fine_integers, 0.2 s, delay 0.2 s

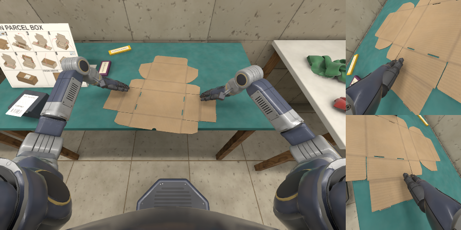R 503 -218 798, -21 -18 -96, 76 59 -27, 30, tips 55 104 74, 27 144 96, 6 154 101, -18 145 97, -39 121 88. L 560 312 797, -22 16 -96, -79 55 27, 30, tips 56 -104 74, 27 -144 97, 5 -154 101, -18 -145 97, -39 -119 90. Base. Head 0 58. Camera 103 0 1366, 53 0 -85, 0 -100 0
50290,-21819,79840,-13211,-27010,3814,2978,5530,10389,7428,2661,14353,9644,625,15381,10126,-1755,14521,9705,-3910,12053,8834,56039,31235,79727,13850,-26612,-3640,2999,5556,-10375,7424,2680,-14353,9702,535,-15395,10131,-1783,-14478,9710,-3900,-11913,8987,0,0,0,2,10111

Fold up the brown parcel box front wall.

46666,-26515,79803,-12617,-27234,3880,2961,5513,10393,7432,2655,14356,9638,531,15270,10337,-1755,14430,9782,-3967,12305,8483,50747,28337,79613,14257,-26269,-3663,2912,5508,-10356,7425,2668,-14358,9667,701,-15168,10363,-1765,-14414,9764,-4000,-12313,8487,2,-13,-1,-25,10102
